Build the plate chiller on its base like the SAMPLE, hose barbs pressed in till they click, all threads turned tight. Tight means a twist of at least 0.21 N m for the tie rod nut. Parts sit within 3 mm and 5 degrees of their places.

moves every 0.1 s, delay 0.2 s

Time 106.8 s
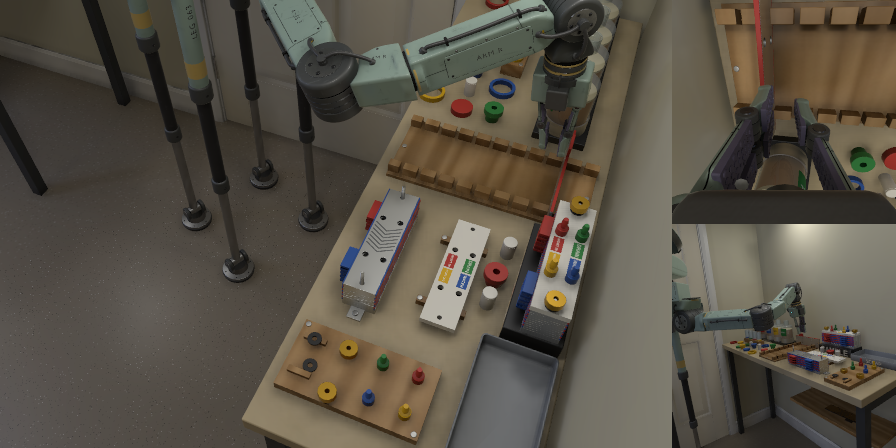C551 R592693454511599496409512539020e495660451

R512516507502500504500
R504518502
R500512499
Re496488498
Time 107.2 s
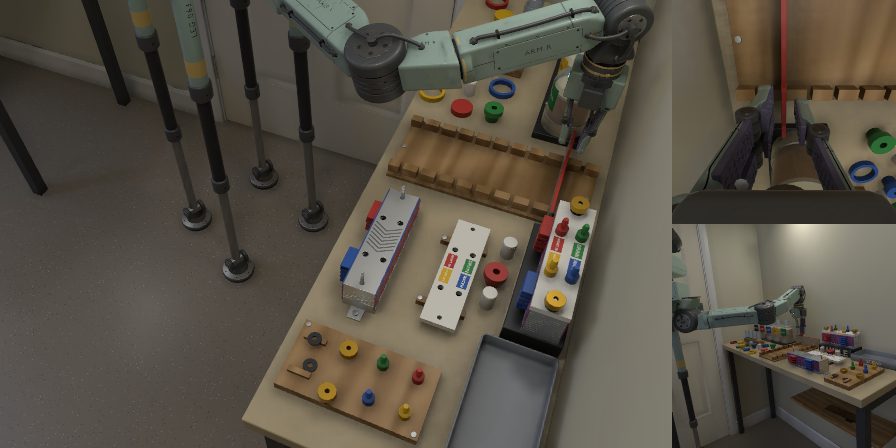C551 R601698459500600500408500540020e513658459

hold
hold
R500500500500500500480
hold
hold
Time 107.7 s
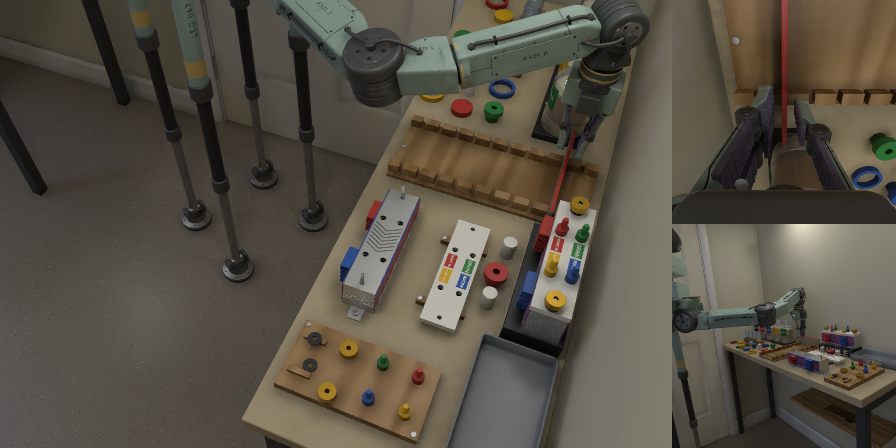C551 R601701459501600500408501540020e513660459

hold
hold
hold
hold
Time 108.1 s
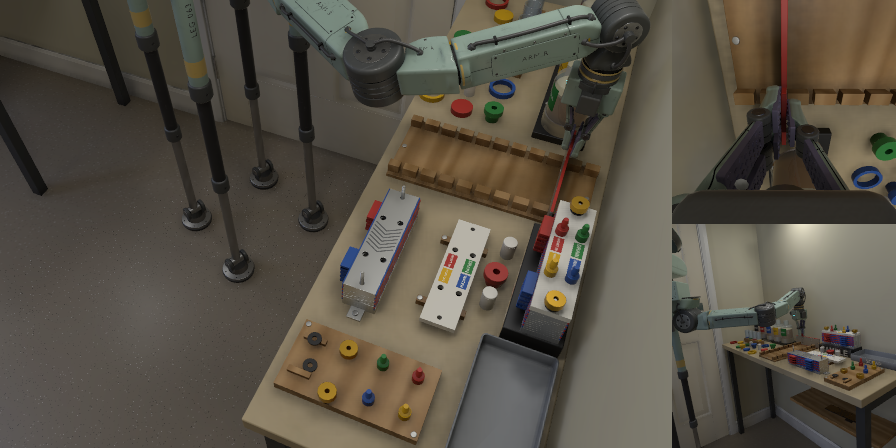C551 R601701459500600500408500540005e513660459

hold
Re498490498
Re499496499
hold
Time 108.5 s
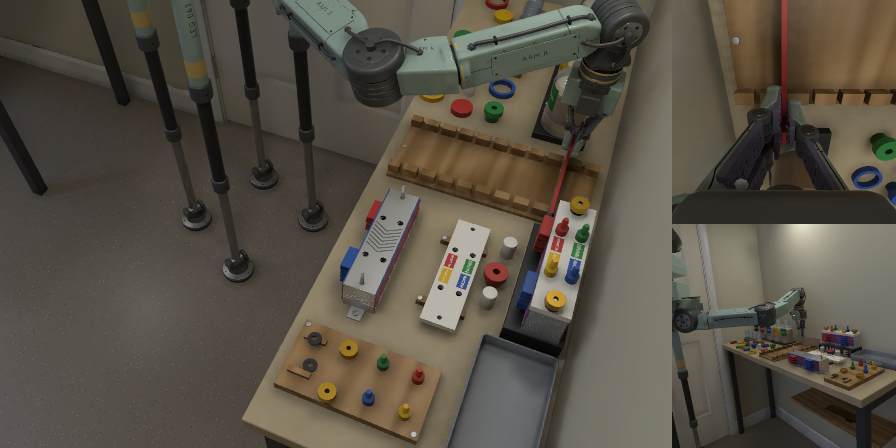C551 R601701459501600500408500540004e513660459

R500496500
R500486500
R498478500499500498500
R495476500496500493500
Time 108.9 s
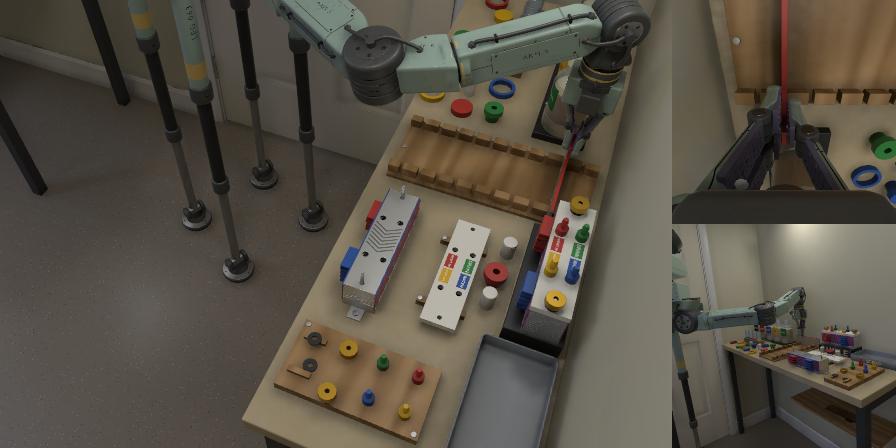C551 R601699459500600500408500540004e513658459

R489479499495500488500
R479485499494499485500
R470489497493500483500
R466491493494500483500e447531484
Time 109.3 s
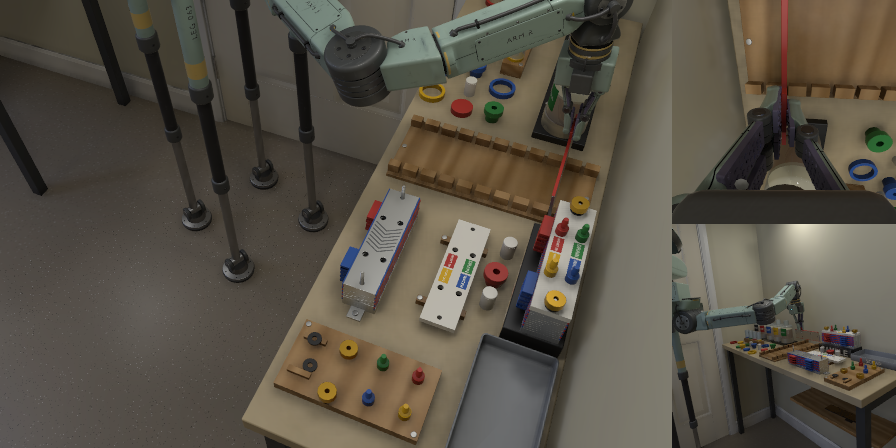C551 R597690459514599494409515539004e506656455

R462492490494500484500
R460493486493500484500
R460494484493499484500
R460495481493499483500e434531505
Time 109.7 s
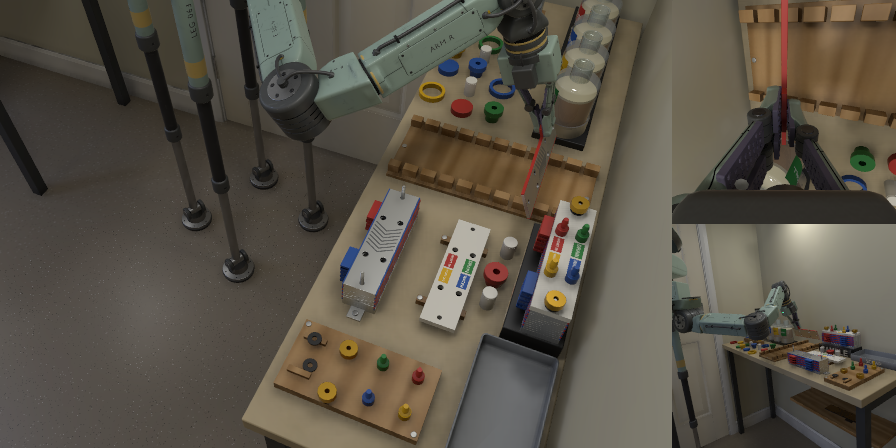C551 R582686456539591483417542536004e481667448

R460497479494500483500e435534513
R461499479494500484500e439540521
R460500479493500483500e440546531
R461503481493500483500e446549540
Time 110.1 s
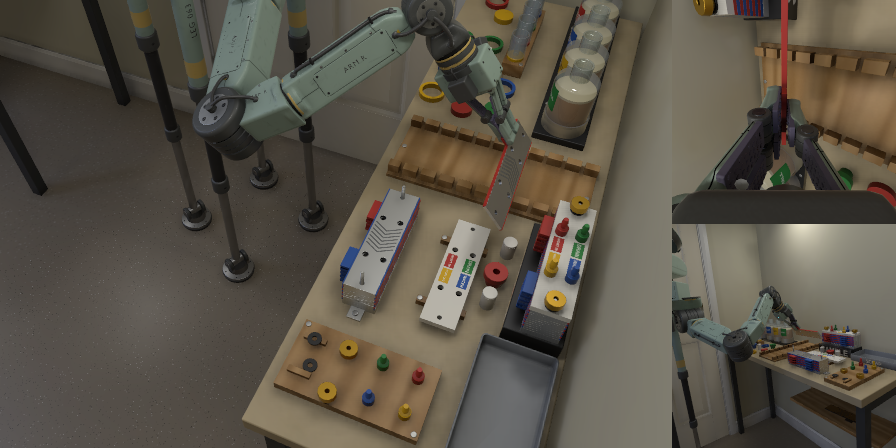C551 R564684447561575474431566529004e453681450

R460504481493500483500e451553550
R460506481493500483500e460553558
R460507482493500483500e469552566
R460509484493500484500e481548569
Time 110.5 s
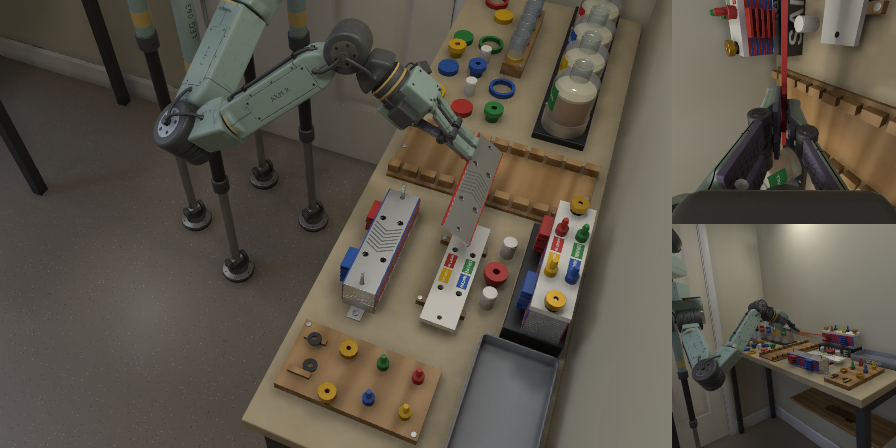C551 R546685439578553468451585521004e429703468

R460510485493500484500e491544570
R460512485494500484500e501538567
R459513486493500484500e510534564
R461514487493500484500e517527554
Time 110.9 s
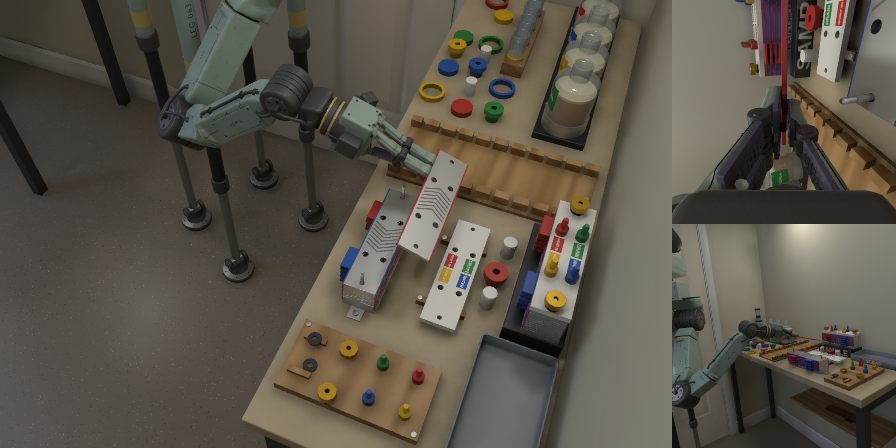C551 R528689433589527463475596511004e420725499

R466514489494500486500
R478513493496500491500
R489512497498500495500
R496512499e513507510
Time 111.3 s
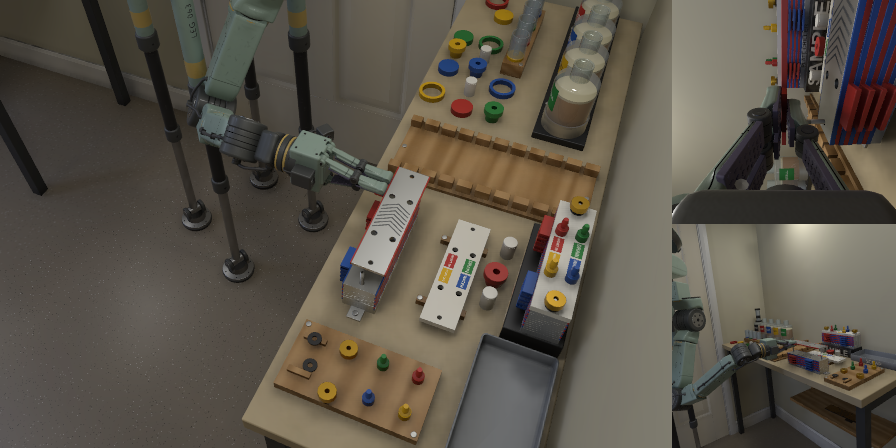C551 R513694428592502461498600501004e428738523

R499510500e511505505
Re506502502
R500502500
hold
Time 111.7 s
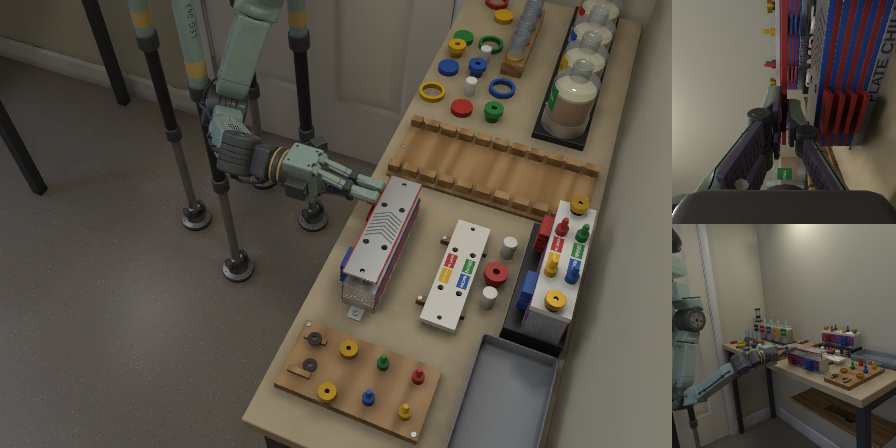C551 R511699427592499461501600499004e434742528

hold
R500504501500500501500
R500507501501500503500
R501506500503500507500
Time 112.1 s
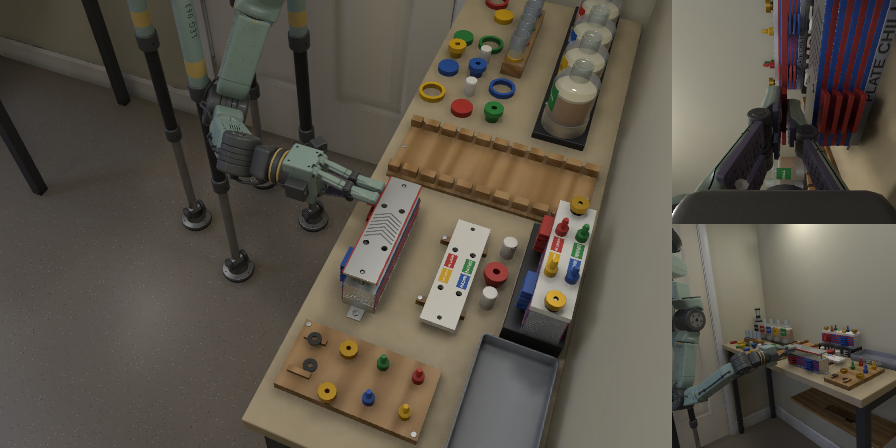C551 R511699427592500461500600500004e434742528

R501503500504500510500
R500502500503500510500e486492486
R500503500503500507510
R500503500502500503507e499499496
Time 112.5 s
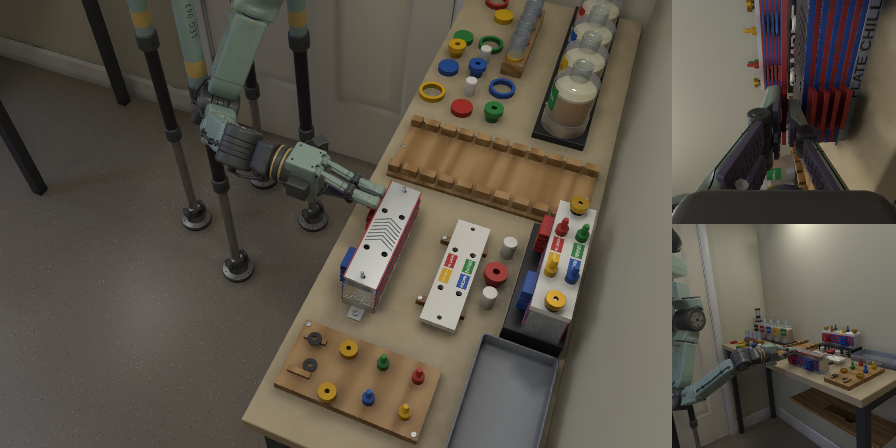C551 R511702427591512461489599504004e429739526

Re502501499
hold
R499499500
R491497503e508504505
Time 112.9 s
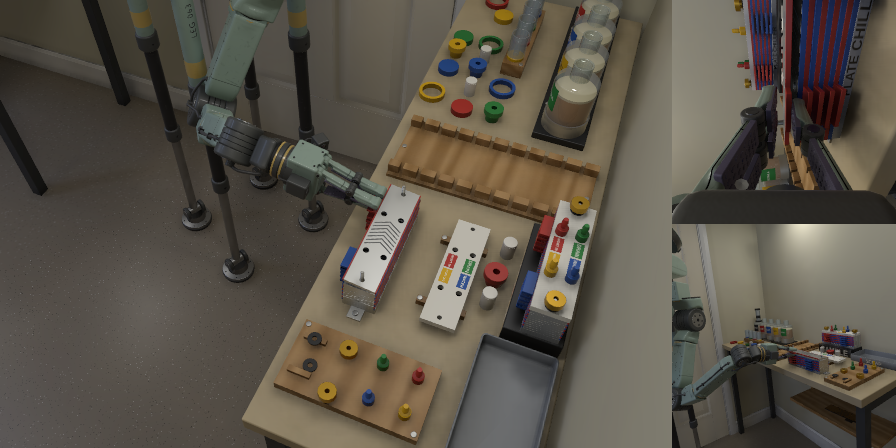C551 R511702427591517462484598507013e428738523

R484496507499500501540e513507508
R487496506495499506540e501501501
R494497502491497511540e483490489
R498498499486494517540
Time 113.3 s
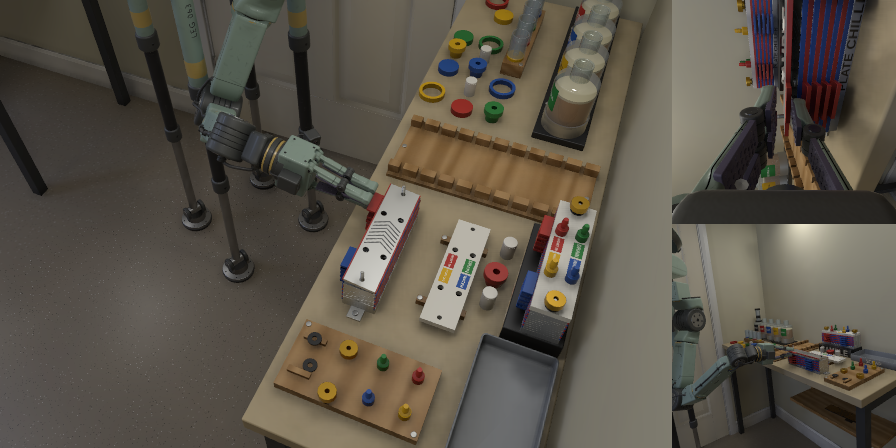C551 R507701429590518461482598505016e431740525

R500497497482492521539
R502494495480490524500
R503492494478488526500e466460459
R505490491477485526500e470454454
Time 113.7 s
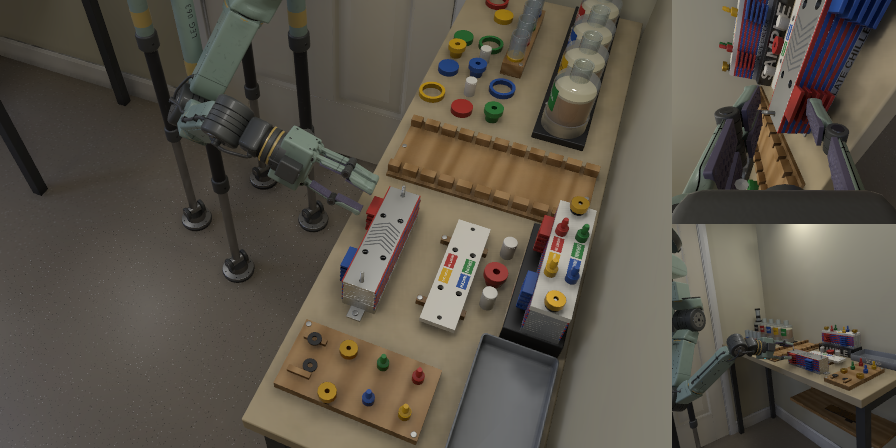C551 R506700428587535464457588481049e420733517

R507489489478483525500e478451452
R510490487480482524500e488451452
R514489485480480524500e495448451
R517490484480478524500
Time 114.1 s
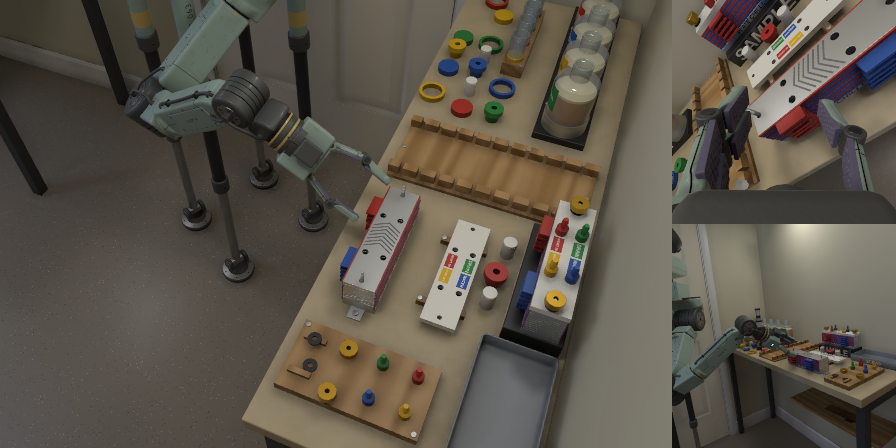C551 R509695424576556469437553443066e407713497

R519491483482477523500
R521493483484475522500
R523495483485474522500
R524498483486473522500e532455463
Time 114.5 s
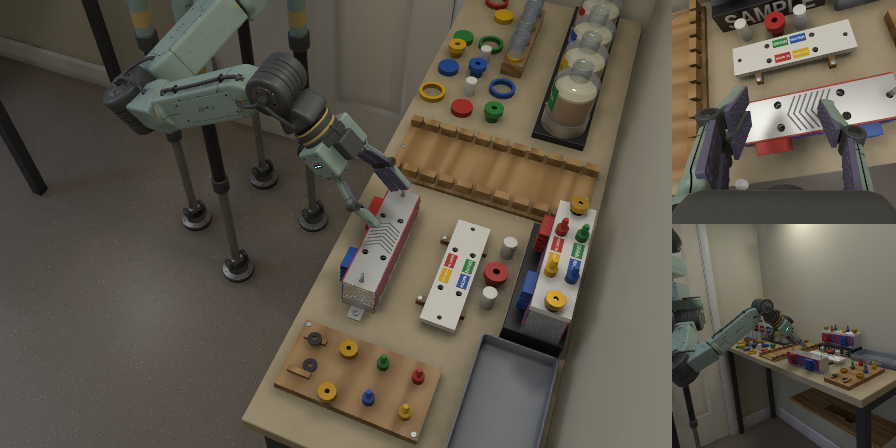C551 R516691417562574475451512414066e408691476

R526501483487471521500e536458467
R525505484490471520500e538466473
R525507484491470520500e543471476
R523509485492469518500e545476480
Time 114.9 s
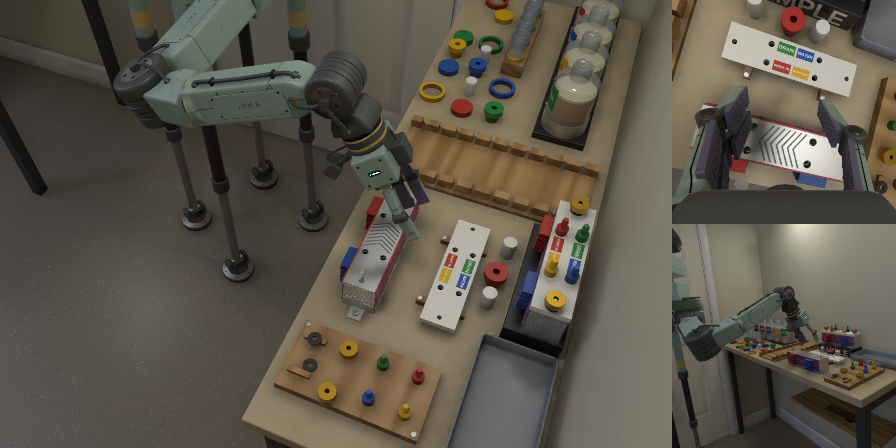C551 R527691409544588482493483402066e422671459

R522511487494468517500e545479484
R520514488496467517500
R518515489497467516500
R515515490499467514500
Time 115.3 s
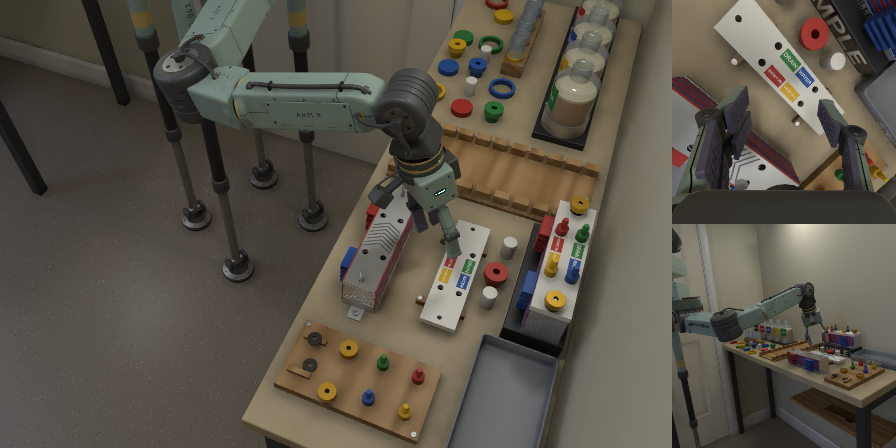C551 R537695403525596491545480413066e442660450

R512515491500468513500
R507513493500473511500
R505512496501478508500e524496500
R502513498501487505500e514500500
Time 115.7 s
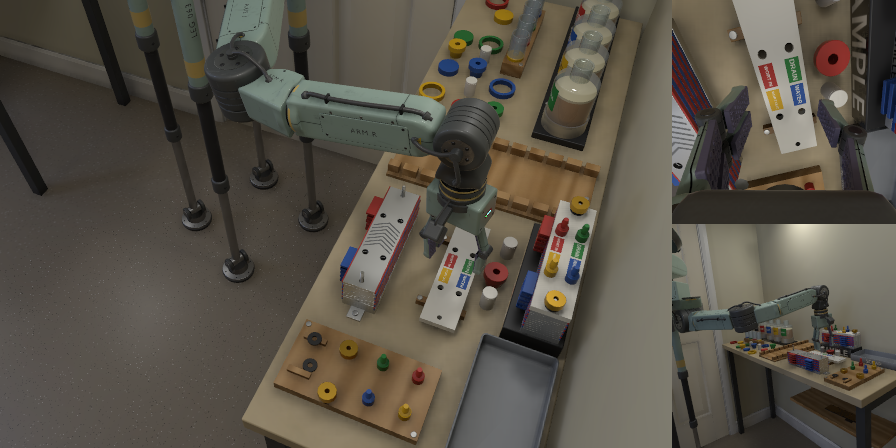C551 R543702399506600498583494445066e462656446

R500513499500495502500e503503500
R500509500500498500500
R500504500
hold
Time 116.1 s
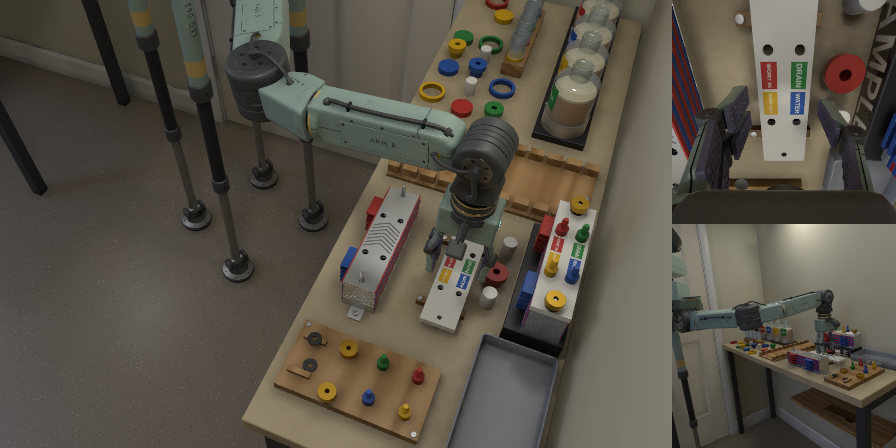C551 R544707398500600500592500461066e469656446

hold
R500505500
R500511500499501500500
R500513501
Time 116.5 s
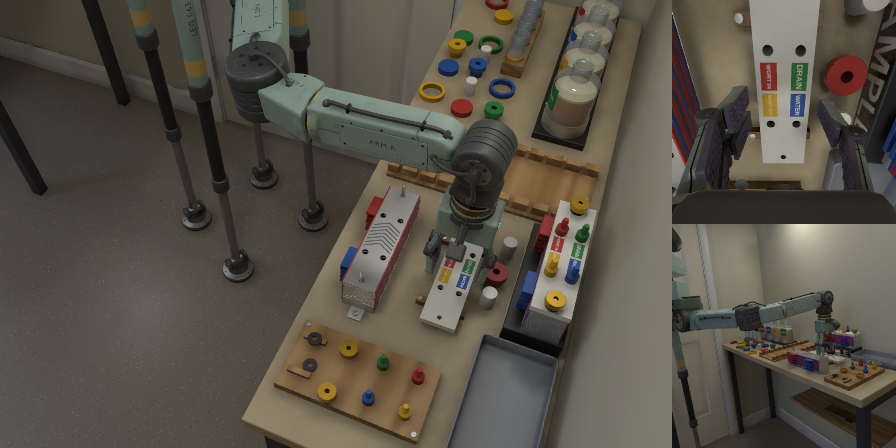C551 R544708398500600500592500461066e468656446

R500511500
R500507500
R500503500
hold
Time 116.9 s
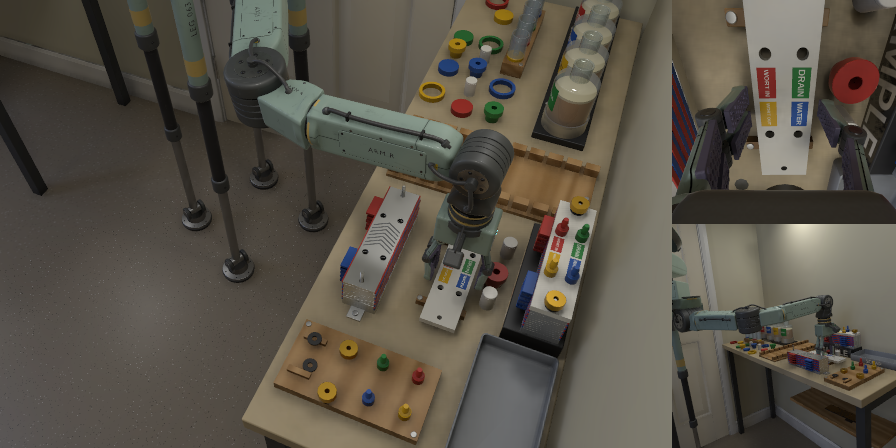C551 R544713398500600499592500460066e468659446

R500500500500500501460
R500500500500500501460
R500500500500500500460
R500500500500500500460
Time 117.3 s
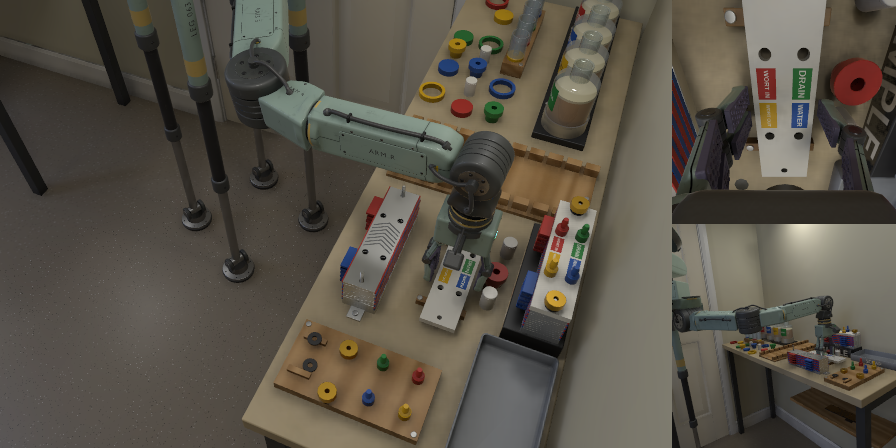C551 R544713398499600499592500460064e468659446

R500500500500500500490
R500500500500500500490
R500498500500500500490
R499490500
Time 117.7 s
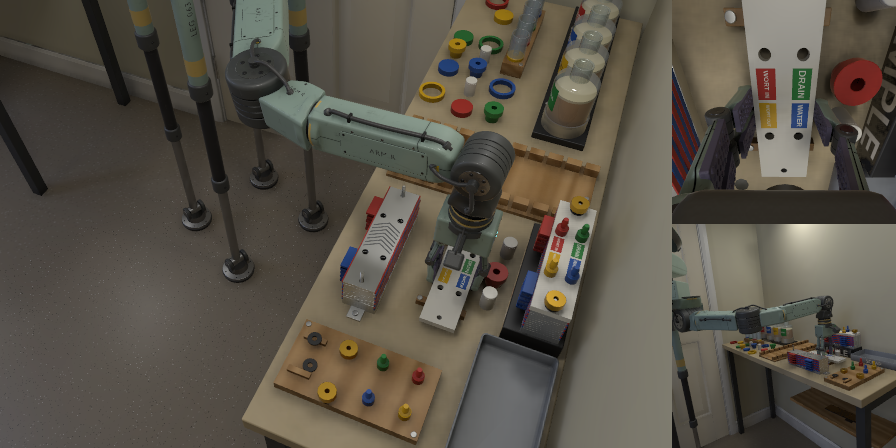C551 R544713398499600499592500460056e468659446

R498479501
R494468502
R488460504e489480501
R478461507e480480501
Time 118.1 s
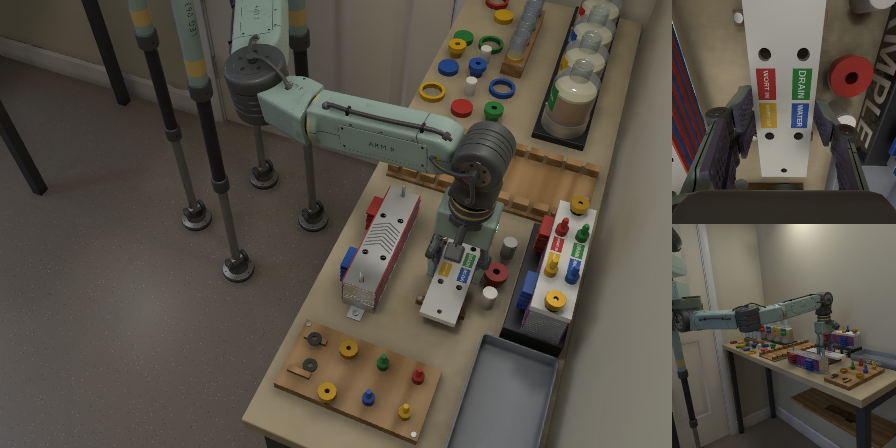C551 R543707398499600499592500460055e468657446

R469466509501500500500e469485503
R461475511e460487505
R457487513e455485508
R459497514e456489510
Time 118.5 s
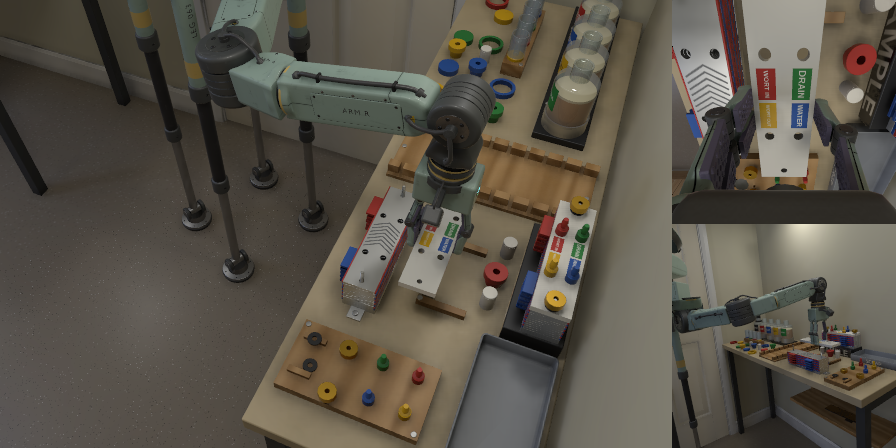C551 R533691401500600499592500460055e459650447

R464503512e462497510
R476508508
R487510504
R494511502
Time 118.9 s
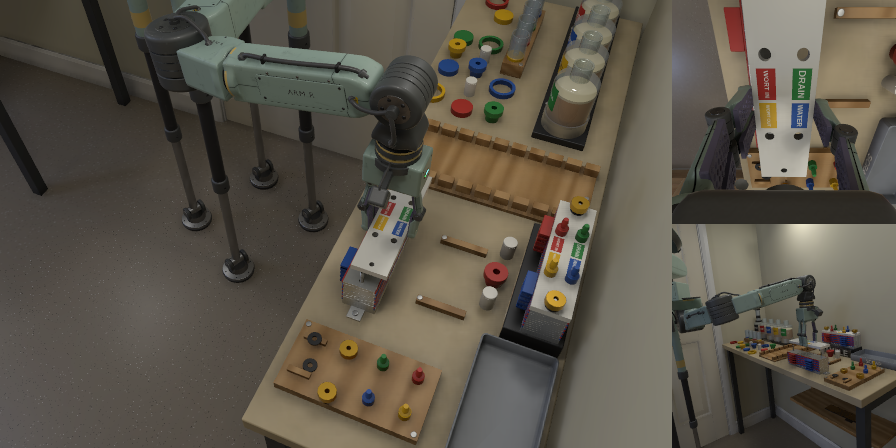C551 R516690407500600499592500460055e441646451

R498509501
R500505500
hold
hold
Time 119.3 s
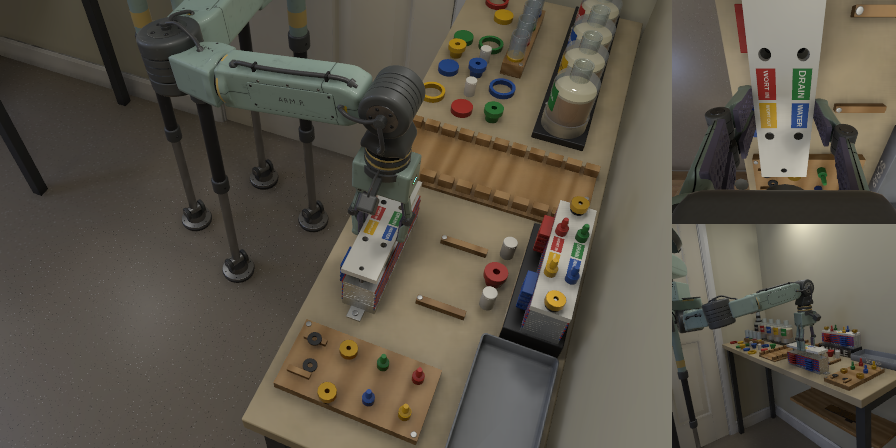C551 R514695408500600500592500460055e437648452

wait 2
R500501500
R500504500
R500505500
R500505500
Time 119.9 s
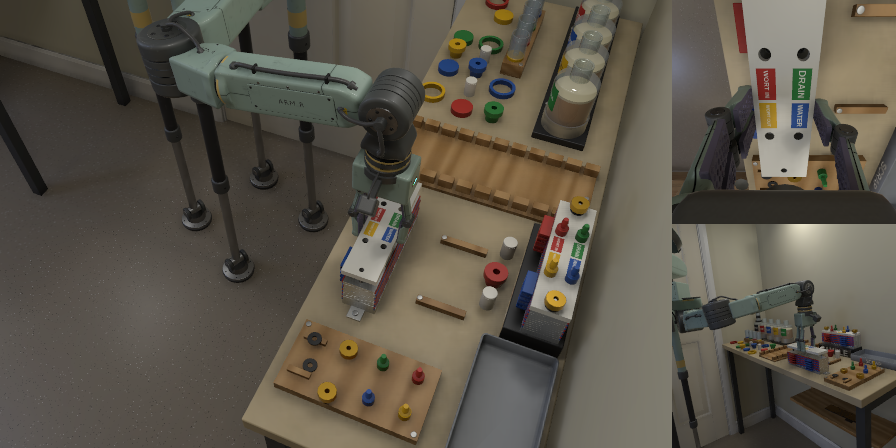C551 R514695408500600500592500460055e437649452

R500504500
R500504500
R500505500
R500505501
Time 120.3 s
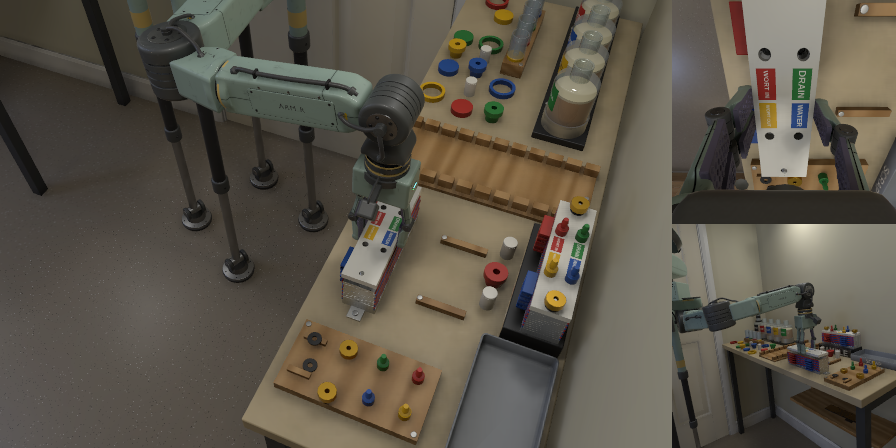C551 R514698408500600500592500460055e437650452

R500505501
R500504500
hold
R500500500
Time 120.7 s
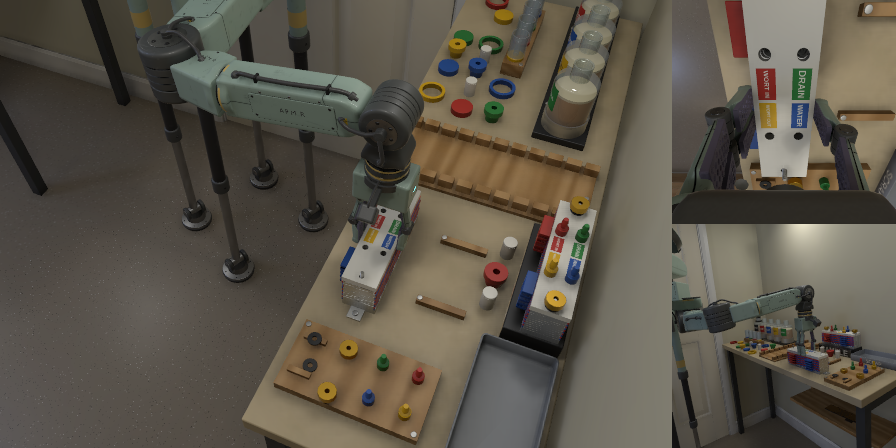C551 R514700408500600500592500460055e436652452

hold
R500500500
R500500500500500500514
hold
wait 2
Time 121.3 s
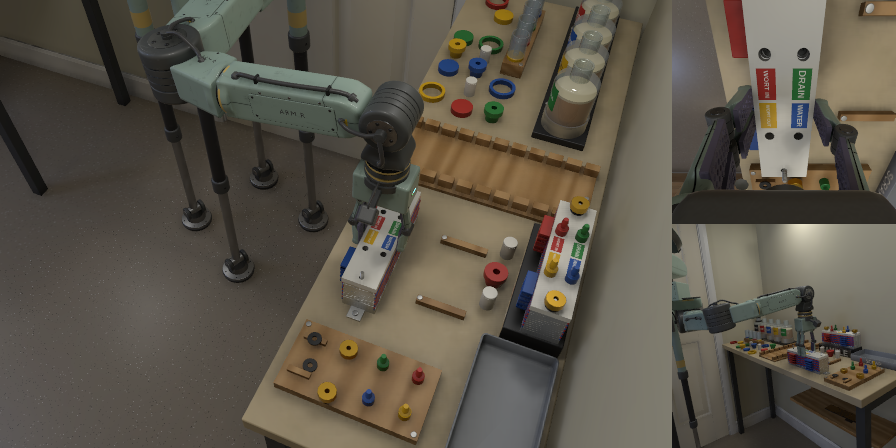C551 R514701408499600499592500460057e436652452

R500499500
R500491500
R500483500500502500500e500489501
R500479500500507500500e501486501
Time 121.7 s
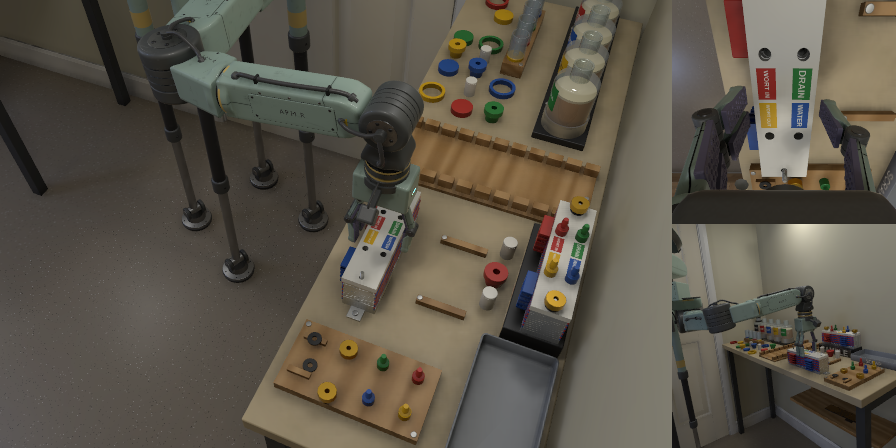C551 R514700408500600500592500460070e436652452

R500480500500511500500e502487501
R500482500500514500500
R500483500500515500500
R500486500500513500500
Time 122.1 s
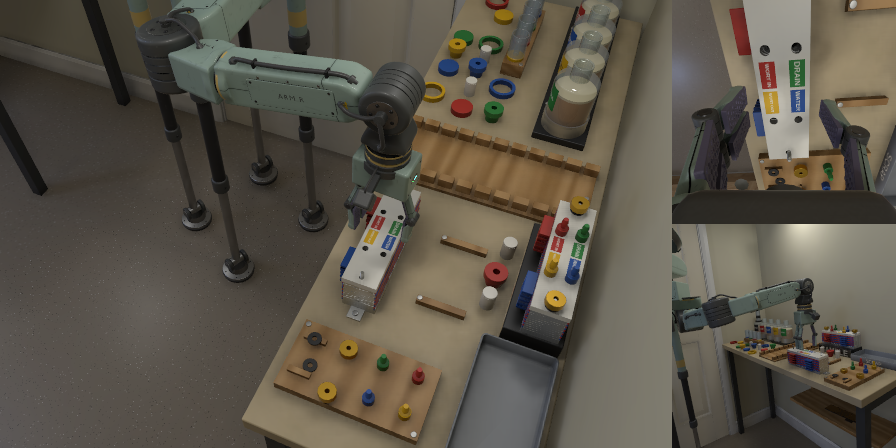C551 R514692408500600499588500452070e437647452

R500490500500509500500
R500495500500505500500
hold
hold
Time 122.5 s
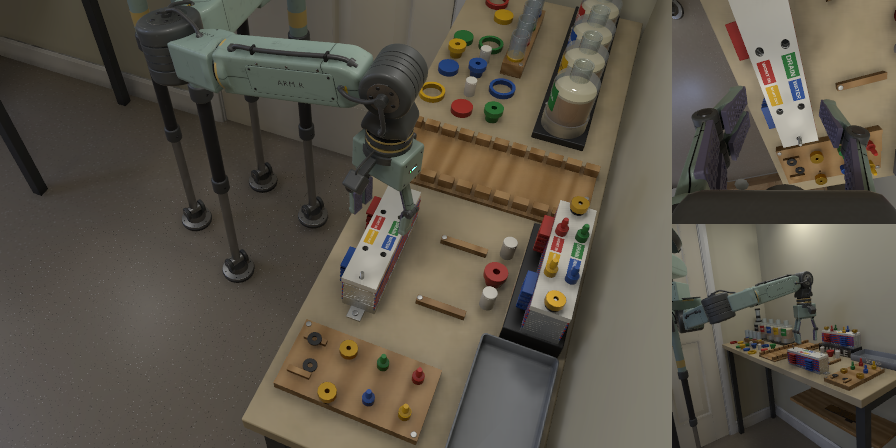C551 R514686408500600499577500436070e438644452

hold
B504496500
B510488500
B517480500
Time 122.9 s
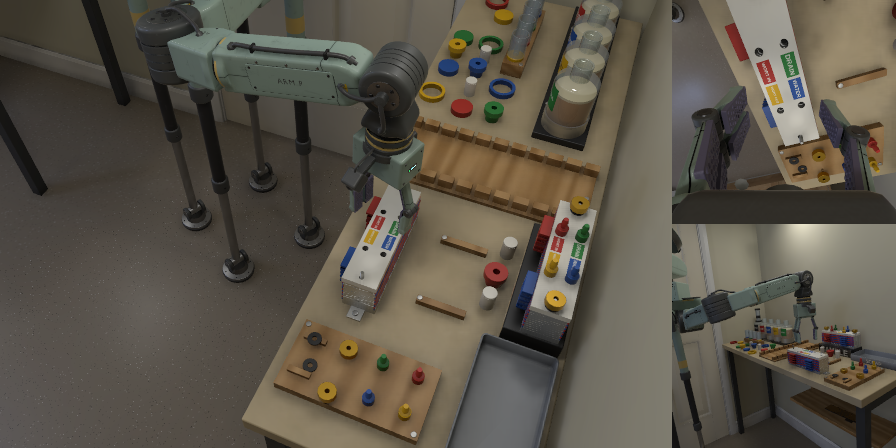C551 R514686408500600499576500435070e438643452

R500501498 B523472500
B527467500
B531464500
B531464500
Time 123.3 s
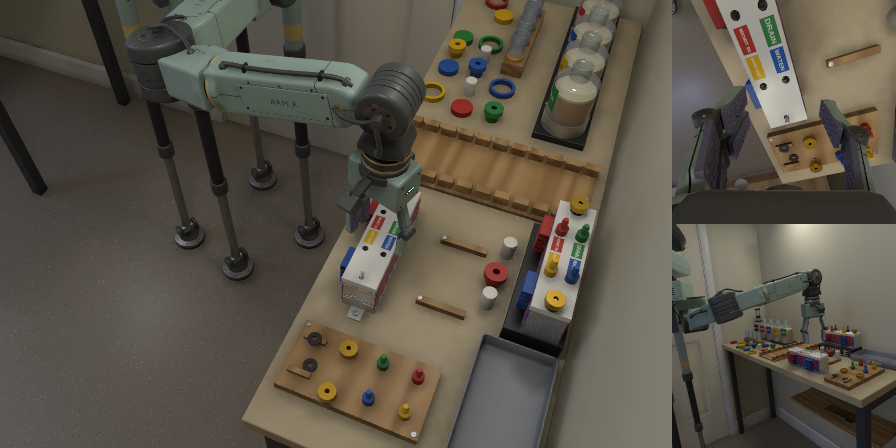C551 R512685395499600499576500435070e436643442

B530465500
B527467500
B522473500
B517480500
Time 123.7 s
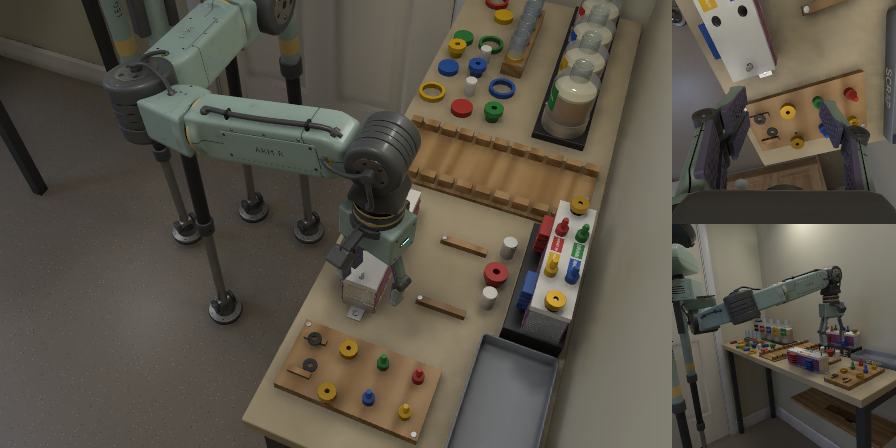C551 R509686375500600500576500435070e433643421

B510489500
hold
hold
hold
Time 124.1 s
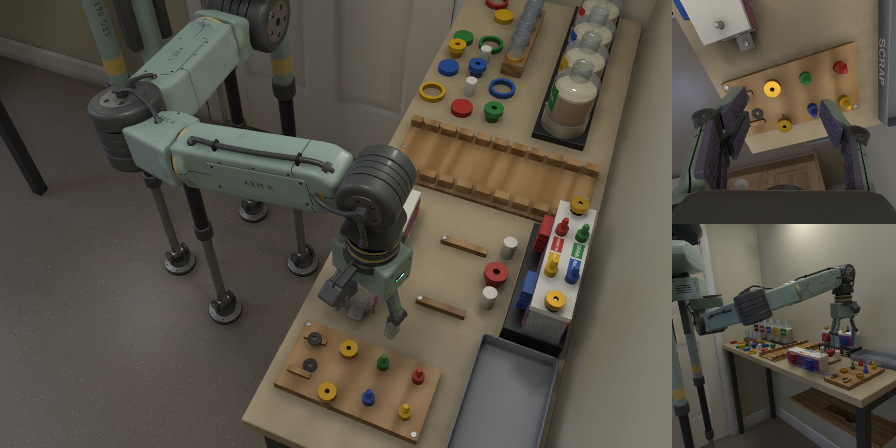C551 R507686364500600500576500435070e431643409

hold
hold
hold
R497501501500505500463
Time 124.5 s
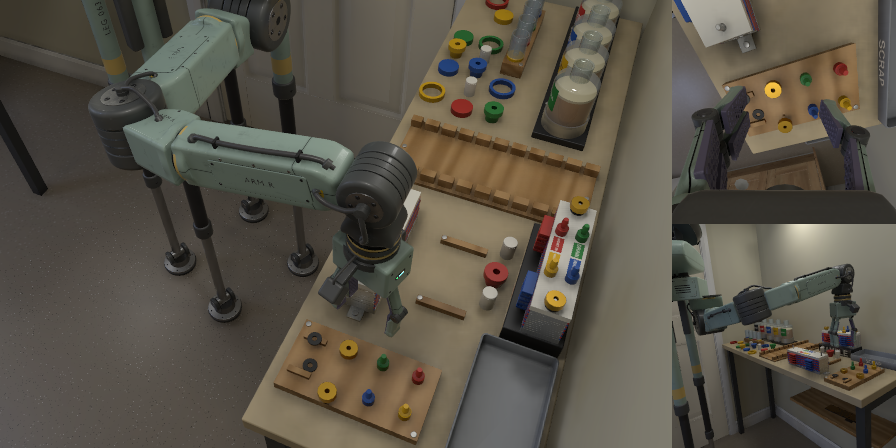C551 R508686365500600500576500435070e431643409

R495502501500511500500
R492504501500515500500
R490506502500518500500
R490508502500519500500e489501504
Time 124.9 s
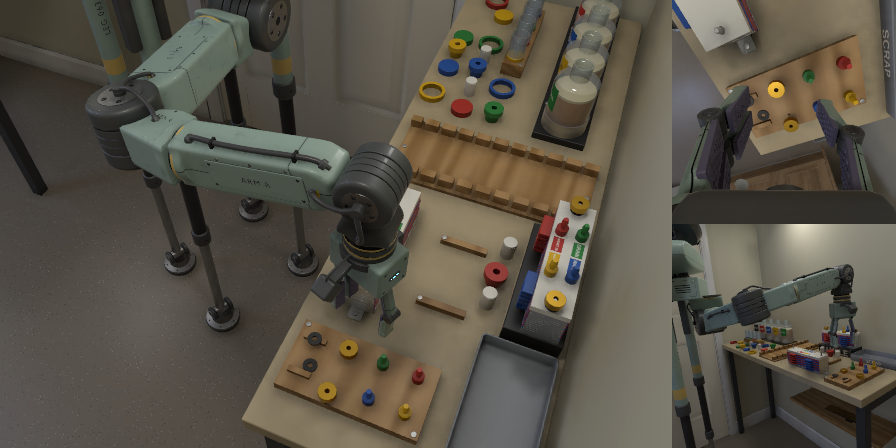C551 R506686366499600499568500427060e430644410

R491509502500518500500e490500504
R490509502500518500500
R489510502500519500500
R489510502500518500500
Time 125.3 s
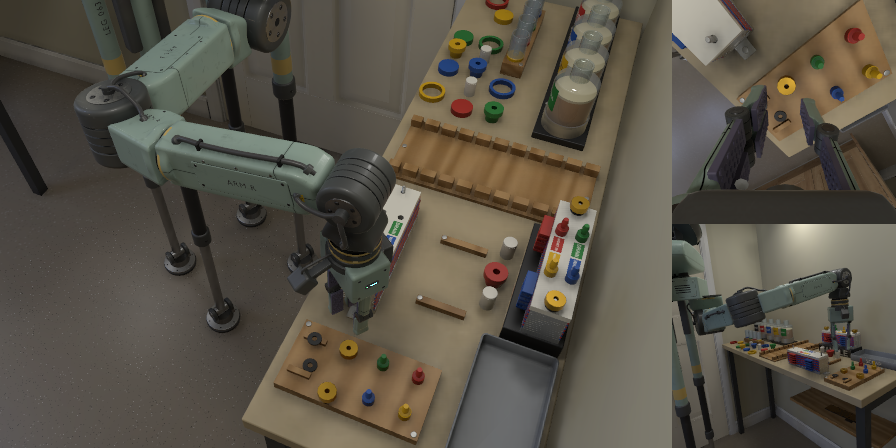C551 R502690366499600499545500411033e426644411

R490511502500518500500
R489511502500519500500e489502505
R489511502501518500500
R489511503501518500500
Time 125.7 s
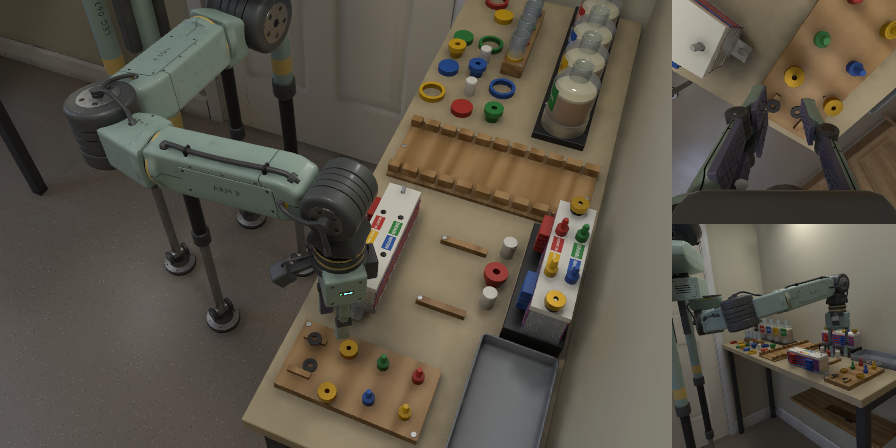C551 R497695367499600499518499402033e421647413

R490511502500518499500
R490511502500518500500
R490511502500518500500e492502504
R491511502500518500500
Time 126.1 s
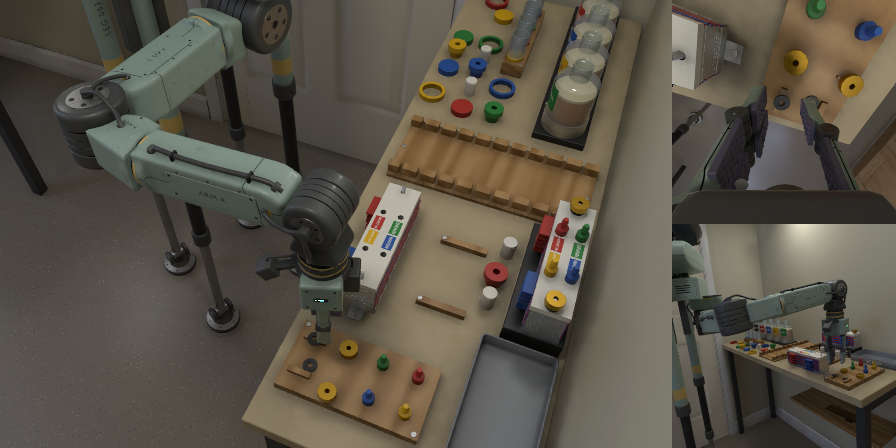C551 R492699368500600500490500400033e416649415

R492512502500517500500
R495513501500512500500
R498513500500507500500
R499508500500503500500
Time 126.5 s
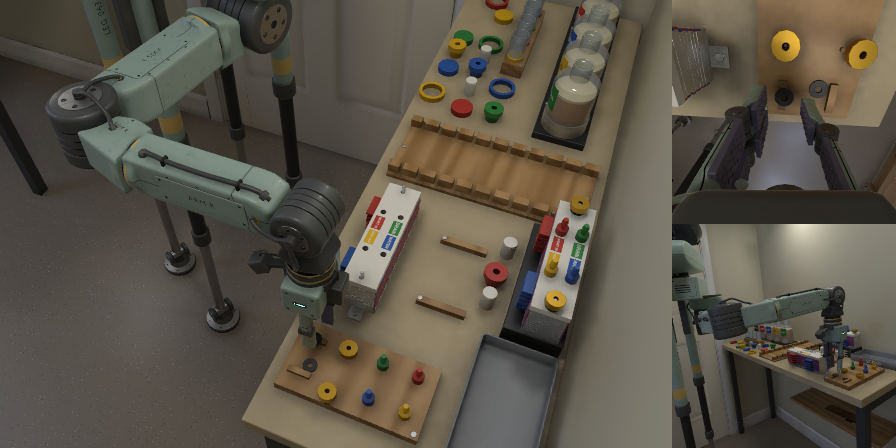C551 R489705369500600500465500407033e413651417

hold
R500500500
R500500500500500500500
R500501500
R500505500
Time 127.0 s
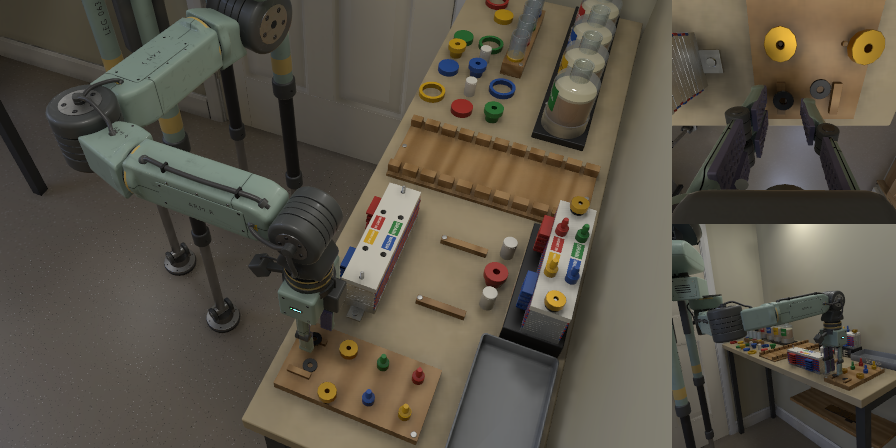C551 R488708369500600500460500408033e412653417

R501509500
R501508500
R500504500
hold
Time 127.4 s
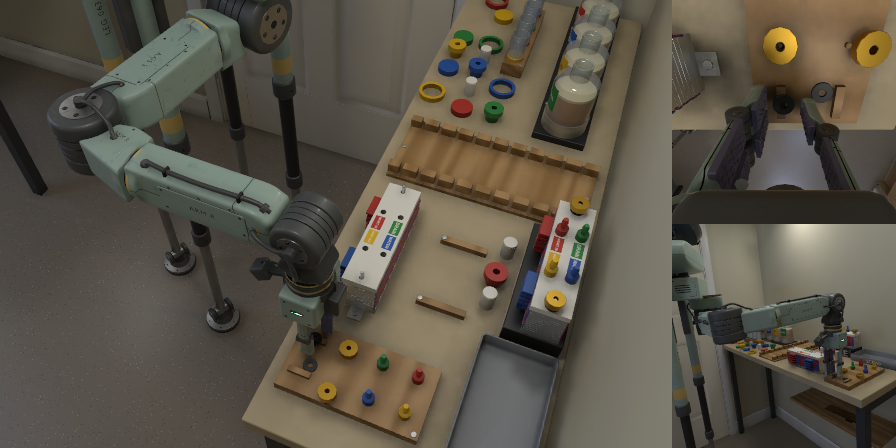C551 R488710369500600500460500408033e412654417

R500500500500500500467
hold
hold
hold
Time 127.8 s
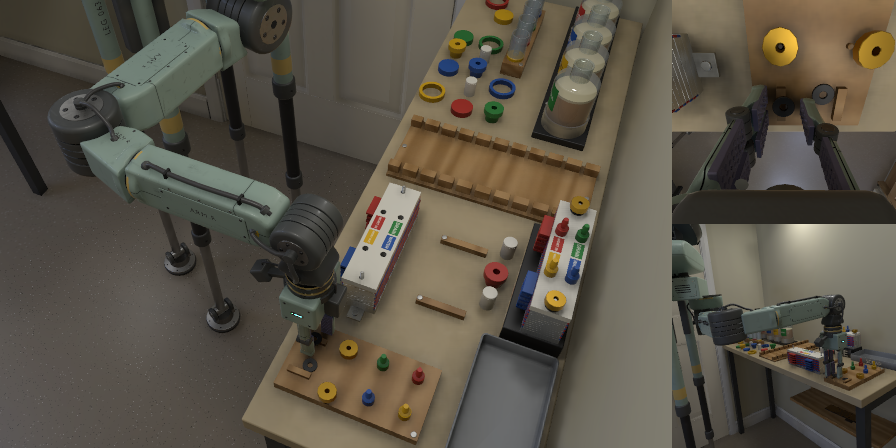C551 R488711369500600500460500408029e412655417

hold
hold
hold
hold
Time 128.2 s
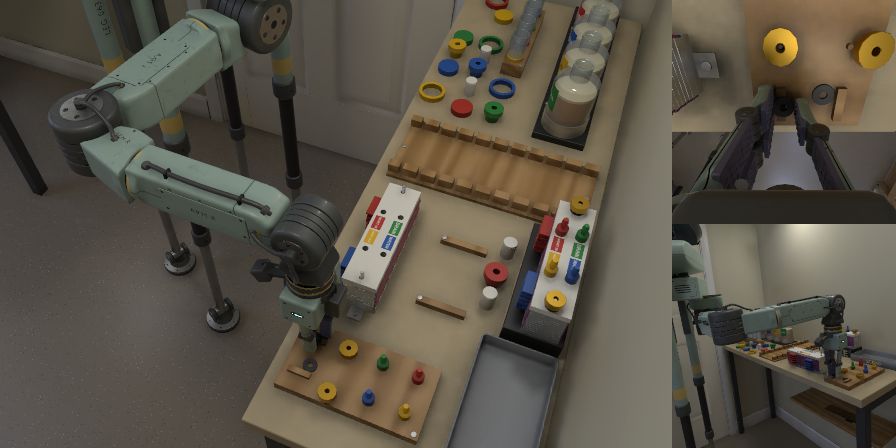C551 R488711369500600500460500408020e412655417

R500499501
R502491506e499493501
R505481513e500486501
R510472523e499484502
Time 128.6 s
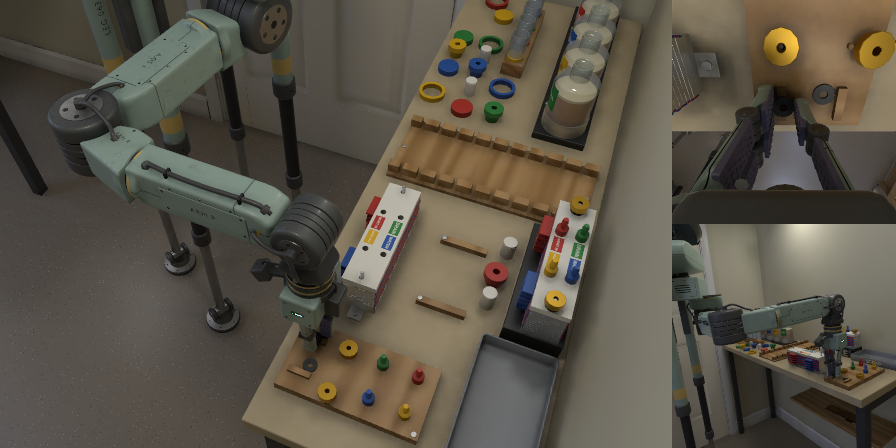C551 R488710370500600500460500408019e412655417

R514468533e500483502
R516468538e503481501
R518470540
R522479544
